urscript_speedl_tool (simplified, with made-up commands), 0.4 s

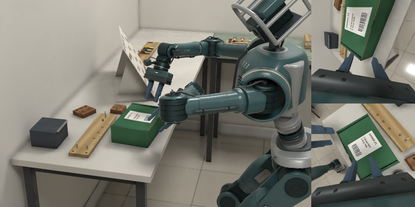R -17 803 1820, -30 86 -41, -81 -1 58, 34. L 2 838 1656, -67 72 18, 70 69 -19, 52. Base. Camera 1739, 0 41 91, 100 0 0

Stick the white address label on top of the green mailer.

right: speedl(in_tool([-0.093, 0.052, -0.155, 0.00, 0.00, 0.00]), a=5)
right: rq_move(126)
left: speedl(in_tool([-0.164, -0.079, -0.062, -0.42, 0.00, 0.01]), a=5)
left: rq_move(128)
set_base([0.000, 0.000, 0.000])
